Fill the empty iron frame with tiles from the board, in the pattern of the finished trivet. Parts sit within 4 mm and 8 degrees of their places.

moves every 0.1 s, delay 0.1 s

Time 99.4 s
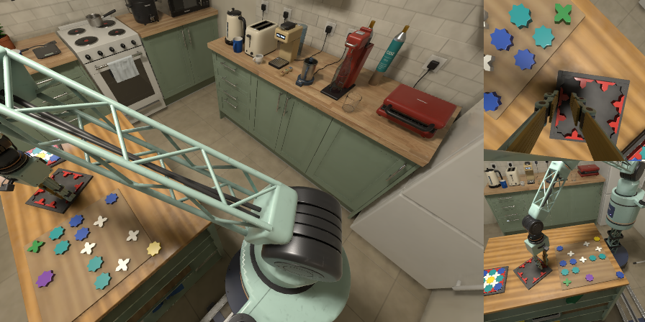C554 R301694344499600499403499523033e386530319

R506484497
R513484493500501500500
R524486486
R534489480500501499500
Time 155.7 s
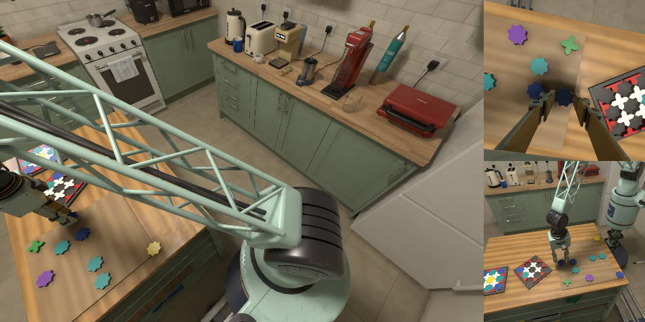C554 R319688319500600500428500569051e392511303

R456494521500497500500
R453497523500497501500
R452498524501497502500
R453499524501497503500
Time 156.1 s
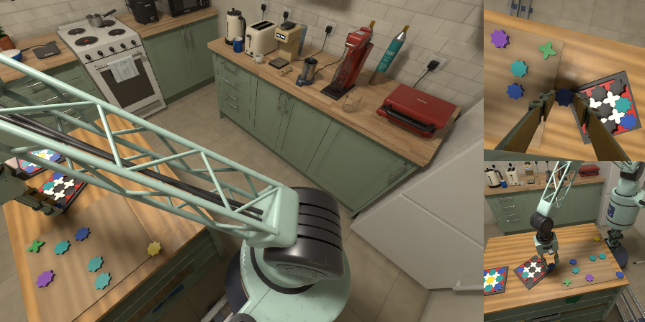C554 R301685327503600499425503566051e387521307

R453501523501497503500
R453502522501497503500
R457504520501496503500
R462505519501496503500
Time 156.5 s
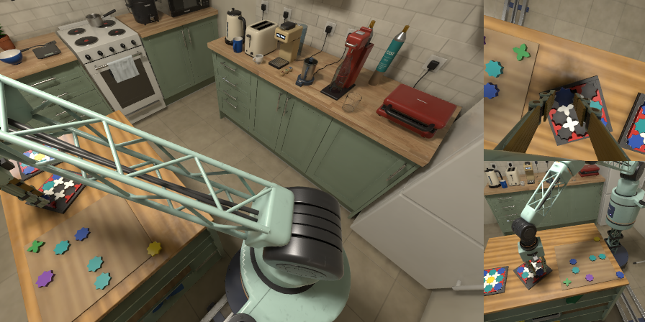C554 R282684337502600499422502562051e380539312

R468506517
R473506514501498502500
R480507509
R487508506
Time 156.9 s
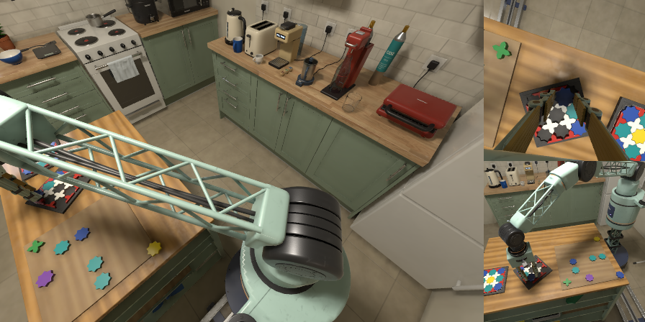C554 R270686343502600499419502559051e375557315

R494508503
R497507502
R499505500
R500504500500500501500
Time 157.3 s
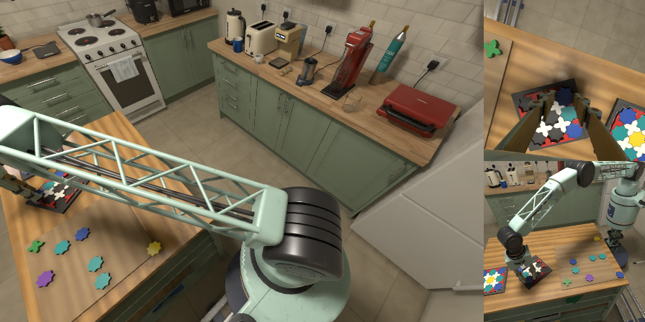C554 R267689344501600500419500559051e374564316

hold
hold
hold
R499500500
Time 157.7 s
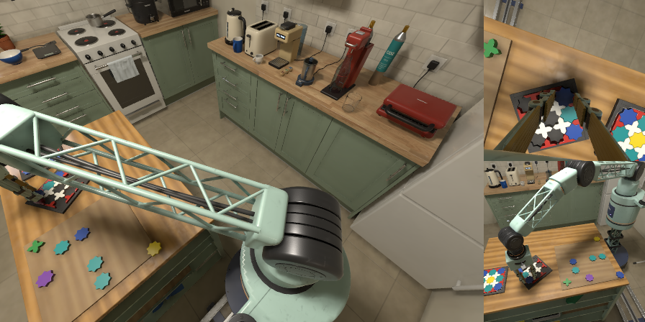C554 R267690344500600500419500559051e374563316

R499501500499500500500
R499502500
R500503500
R500504500
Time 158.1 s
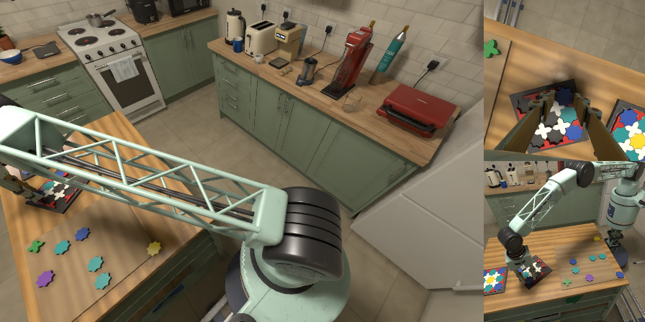C554 R267691344500600499419500559051e374564316

R500505500
R500505500
R500504500
R500502500
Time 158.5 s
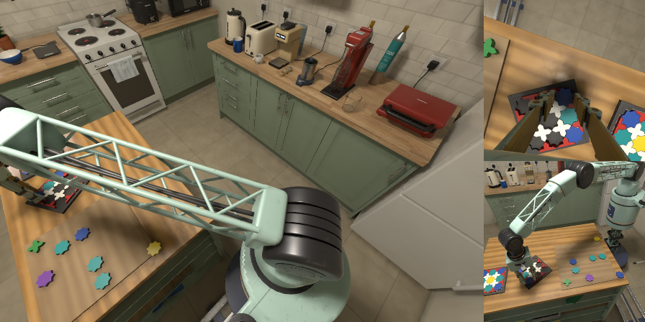C554 R267693344500600499419501559051e374566317

hold
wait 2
R500500500500500500510
R500500500500500500506
hold
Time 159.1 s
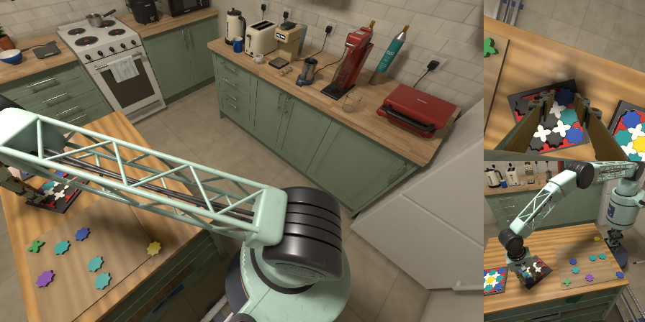C554 R267693344500600499419500559051e373566317

hold
R500497500
R500491500
R504487496500500500503
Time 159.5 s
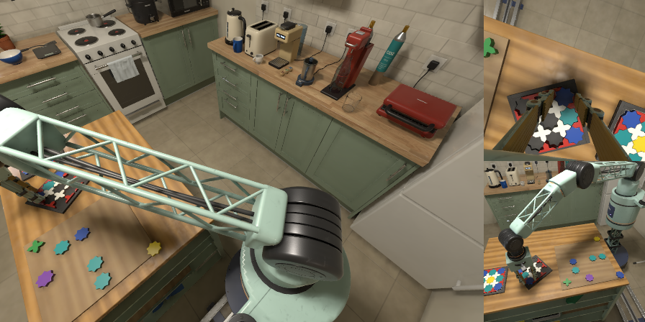C554 R267693344500600499419500559057e374566317

R510486490500501500500
R519487481
R529488472500502499500
R537491466500502499500
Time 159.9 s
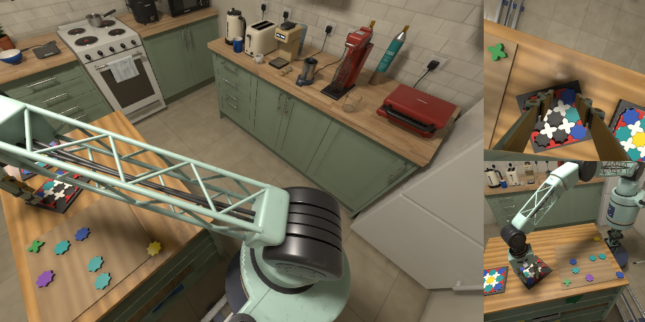C554 R271687340499600499420500559060e376554314

R540494462500502499500
R541495460
R541497460500502498500
R541499460
